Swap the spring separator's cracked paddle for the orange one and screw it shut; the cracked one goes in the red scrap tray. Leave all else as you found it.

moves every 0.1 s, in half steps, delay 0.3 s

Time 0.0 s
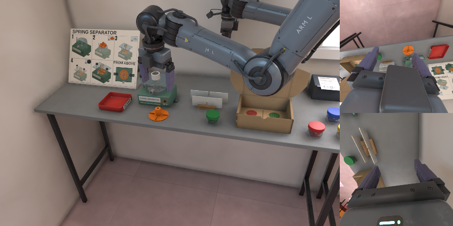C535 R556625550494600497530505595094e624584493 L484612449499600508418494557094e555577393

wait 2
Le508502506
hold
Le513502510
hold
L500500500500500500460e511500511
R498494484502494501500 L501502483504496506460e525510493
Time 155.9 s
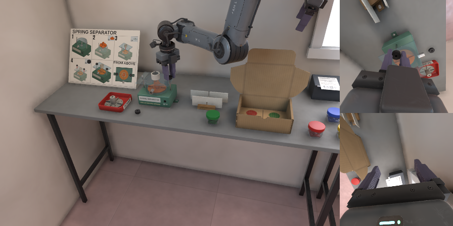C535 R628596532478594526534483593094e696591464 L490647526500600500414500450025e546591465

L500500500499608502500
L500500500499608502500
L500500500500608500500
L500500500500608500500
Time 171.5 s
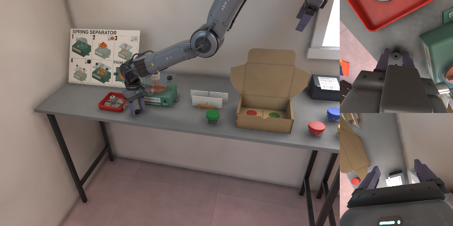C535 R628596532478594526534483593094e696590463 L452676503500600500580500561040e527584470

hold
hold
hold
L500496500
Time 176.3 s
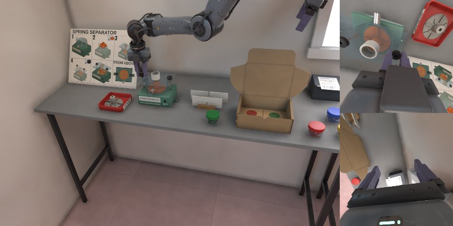C535 R628596532478594526534483593094e696590463 L458646535500600500405500531025e529578492

L498502499502604501500
L500502500501606503500
L500502500501606503500
L500502500502604501500
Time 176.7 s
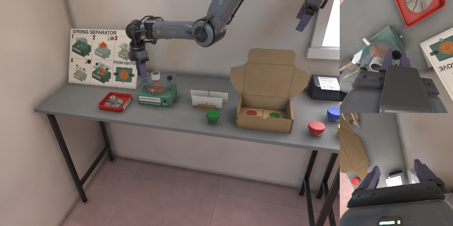C535 R628596532478594526534483593094e696590463 L458646535501600500456500590025e530581486

L498502499502604501500
L498502499502606501500
L500502500500604500500
L500502500500604500500
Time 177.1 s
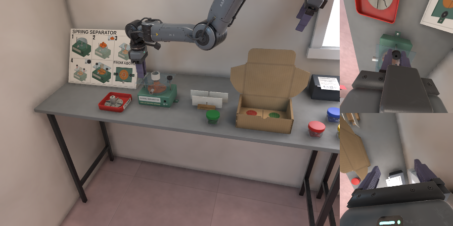C535 R628596532478594526534483593094e696590463 L458646535500600500533500594025e530583482

L500502500502606501500
L498502499502606501500
L498502499500604500500
L500500500499604502500
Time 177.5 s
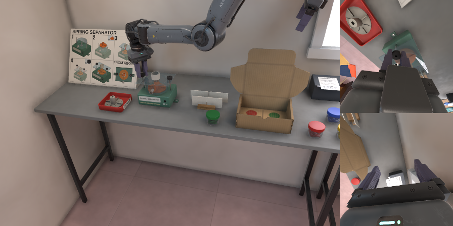C535 R628596532478594526534483593094e696590463 L458646535500600500591500542025e529582480

L500500500501604503500
L500500500500606500500
L500500500500606500500
L500500500502604501500
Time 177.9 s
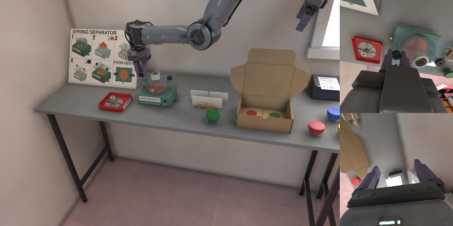C535 R628596532478594526534483592094e696590463 L458646535500600500597500474025e525581479

L500500500501604503500
L500500500501596503500
L500500500500560500500
L501500498500522500500
